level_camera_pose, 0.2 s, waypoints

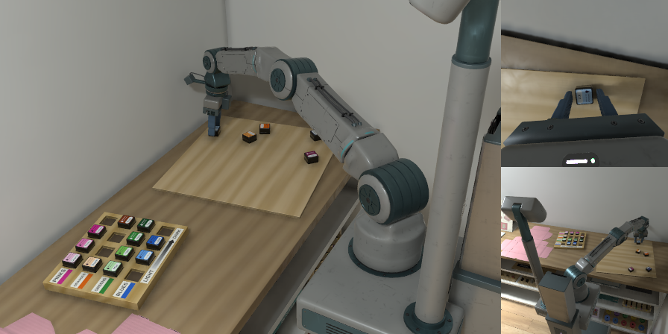R -155 845 1560, -13 99 3, 23 0 97, 46. Base. Camera 877, -3 54 84, 100 5 0
R461711640487599503523500597046 B500500500

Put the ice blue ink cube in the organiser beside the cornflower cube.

R461711640487599504523500597020
